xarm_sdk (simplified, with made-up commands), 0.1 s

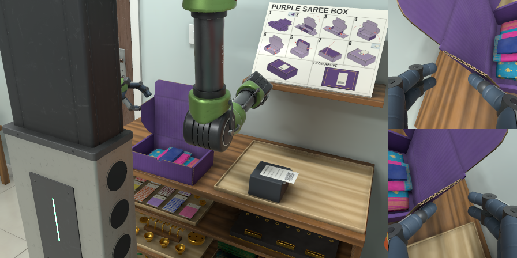R 533 -71 217, 60 61 -51, 74 -18 65, 45, tips 0 -32 145, 12 31 146, -12 30 146. L 530 257 218, 61 -61 -51, -73 -19 -65, 45, tips 0 32 146, 12 -30 147, -12 -31 147. Base. Camera -617 -543 715, 82 41 -41, 46 -89 3
right.set_servo_cartesian([532.6, -71.0, 217.2, 127.9, -34.1, 111.9])
right.set_gripper_position(304)
right.move_thumb(0.0, -31.9, 145.4)
right.move_index(11.5, 30.7, 146.3)
right.move_middle(-11.5, 29.9, 146.5)
left.set_servo_cartesian([529.6, 257.0, 218.3, -127.8, -34.2, -111.5])
left.set_gripper_position(306)
left.move_thumb(0.0, 31.9, 145.7)
left.move_index(11.5, -30.4, 146.7)
left.move_middle(-11.5, -30.8, 146.8)
base.move(0.0, 0.0, 0.0)

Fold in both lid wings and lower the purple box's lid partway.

right.set_servo_cartesian([529.5, -50.2, 218.8, 126.8, -29.7, 122.0])
right.set_gripper_position(314)
right.move_thumb(0.0, -33.3, 145.7)
right.move_index(11.5, 30.6, 146.0)
right.move_middle(-11.5, 29.6, 146.2)
left.set_servo_cartesian([527.7, 236.7, 219.2, -127.0, -29.8, -121.6])
left.set_gripper_position(319)
left.move_thumb(0.0, 33.8, 146.1)
left.move_index(11.5, -30.9, 147.1)
left.move_middle(-11.5, -30.9, 146.7)
base.move(0.1, 0.0, 0.0)
